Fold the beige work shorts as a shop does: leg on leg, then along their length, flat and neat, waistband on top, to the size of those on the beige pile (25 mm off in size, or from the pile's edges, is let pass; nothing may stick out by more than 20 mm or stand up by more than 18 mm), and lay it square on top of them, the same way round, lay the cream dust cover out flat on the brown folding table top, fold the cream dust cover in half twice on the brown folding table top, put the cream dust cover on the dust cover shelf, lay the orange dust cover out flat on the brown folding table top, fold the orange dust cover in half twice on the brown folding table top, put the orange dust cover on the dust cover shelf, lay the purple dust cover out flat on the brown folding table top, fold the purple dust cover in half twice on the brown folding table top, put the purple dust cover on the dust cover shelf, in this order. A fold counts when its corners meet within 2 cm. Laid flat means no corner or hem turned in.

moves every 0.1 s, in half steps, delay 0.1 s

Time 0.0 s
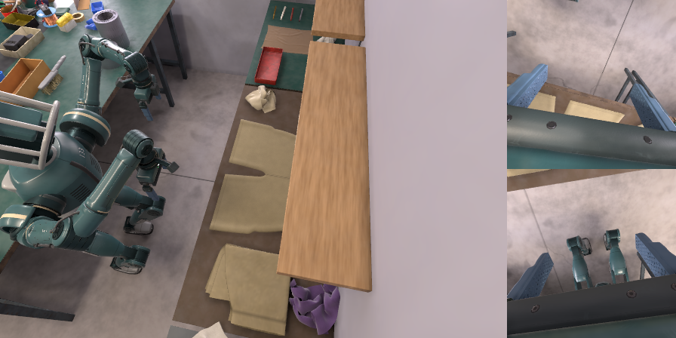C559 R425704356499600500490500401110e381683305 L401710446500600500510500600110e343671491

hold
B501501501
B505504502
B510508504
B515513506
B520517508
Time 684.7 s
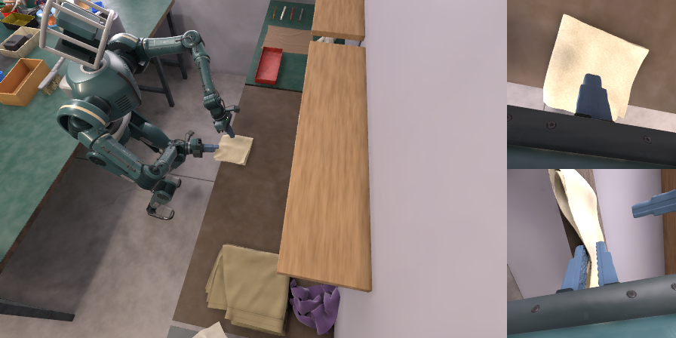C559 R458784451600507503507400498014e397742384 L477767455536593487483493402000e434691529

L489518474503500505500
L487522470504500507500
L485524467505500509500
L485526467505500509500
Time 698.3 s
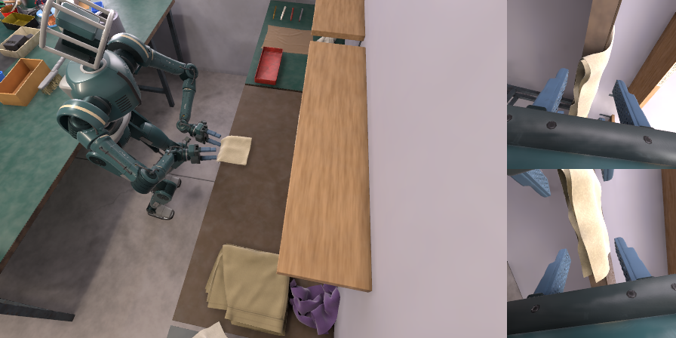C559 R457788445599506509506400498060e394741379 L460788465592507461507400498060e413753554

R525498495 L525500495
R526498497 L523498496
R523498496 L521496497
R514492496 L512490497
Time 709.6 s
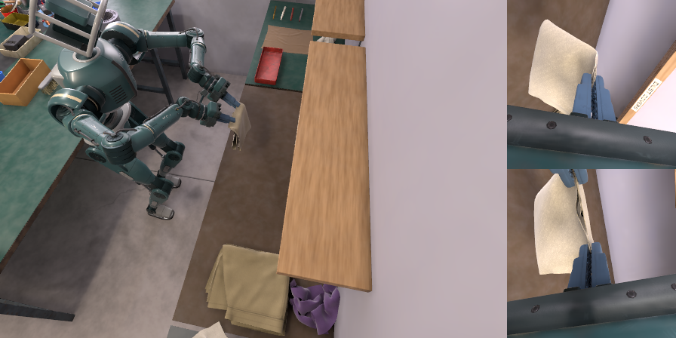C559 R482719440585551512552415491003e398672371 L486719461578552466553416492004e431700554

R500456500e499456498 L498454501e501456502
R500460500e499458498 L500460500e500460500
R500458500e499458498 L500458500e500458500
R500460500e499458498 L500460500e500458500
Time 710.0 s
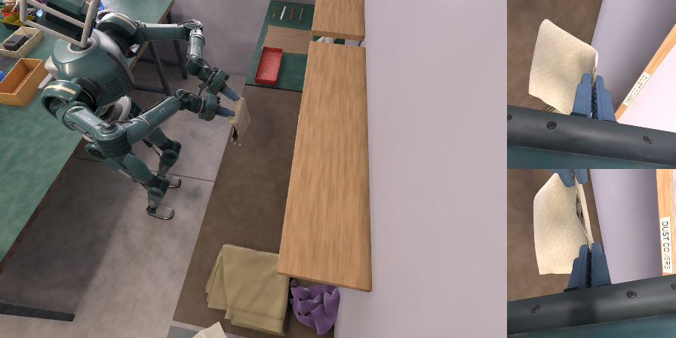C559 R482710440585551512552415491003e398663371 L486710461578552465553416492004e431690554

R500460500e499458498 L500460500e498460501
R500458500e499458498 L500460500e498460501
R500456500e499456498 L500456500e500456500
R500462500e500458500 L500460500e500458500
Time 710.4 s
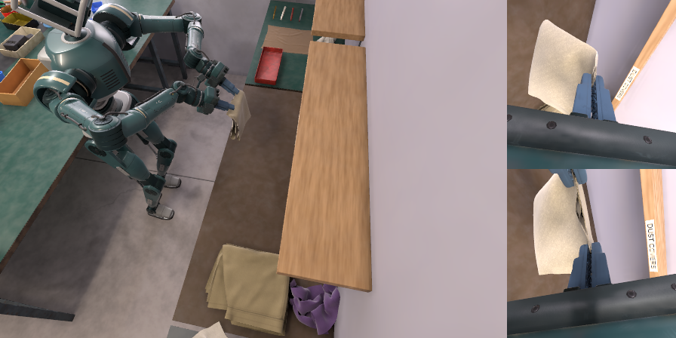C559 R482700440585551512552415491003e398654371 L486700461578552465553416492004e431681554

R500470500e500464500 L500470500e498464501
R500482500e502478499 L500484500e498476501
Re499490498
hold
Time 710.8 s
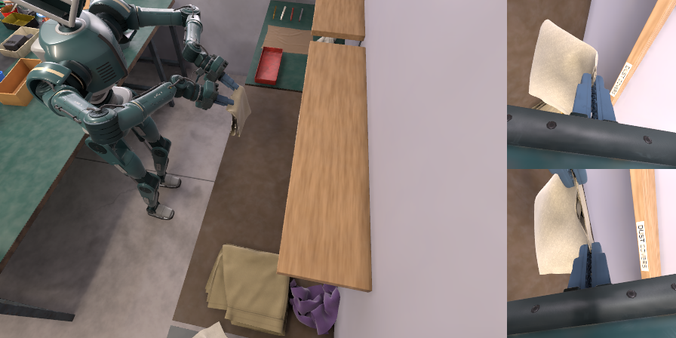C559 R482696440585551512552415491003e398648371 L485696461578552465553416492004e431676554

hold
hold
hold
hold
R500496500 L500496500
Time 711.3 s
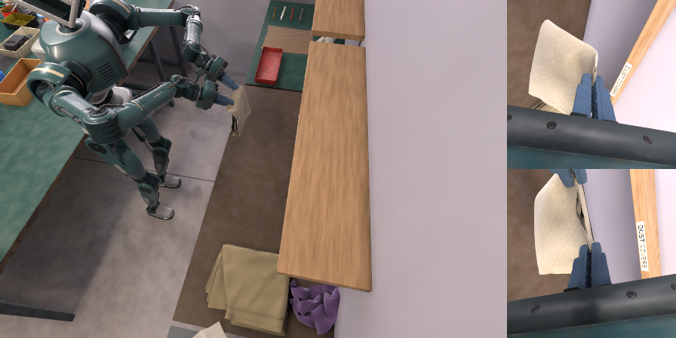C559 R482696440585551512552415491003e398648371 L485696461578552466553416492004e431676554

R497484499 L498482501
R496466500501500502500 L496464500
R493444500 L494446501
R491428501 L492430502501502502500
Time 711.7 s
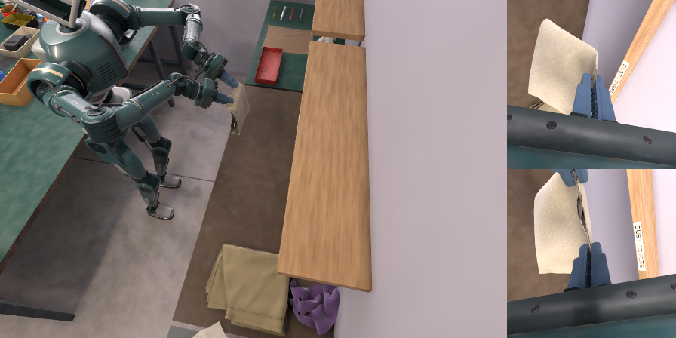C559 R481691440585551512552415491003e396644370 L485691461578552465553416492004e432673554

R492422502501500502500 L492422502
R494422501e484452505 L492420502
R494422501501502502500 L492422502499500503500
R492422502 L492422502
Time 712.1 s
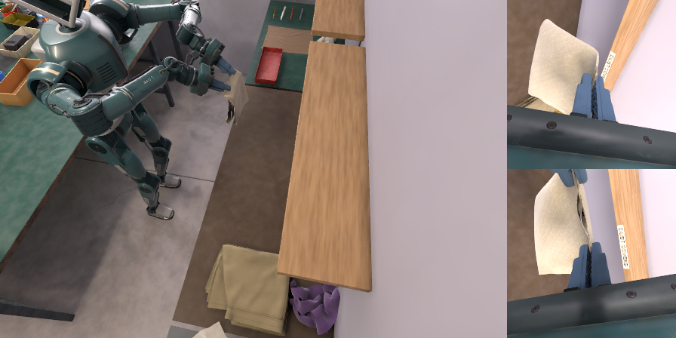C559 R479674440585552512553416490003e393635371 L483674461577553465554416491004e432664553

R492422502499500503500 L492420502501502502500
R493422500 L492420502e499454494
R493430500501502502500 L494428501e497456495
R494438501501502502500 L495440503
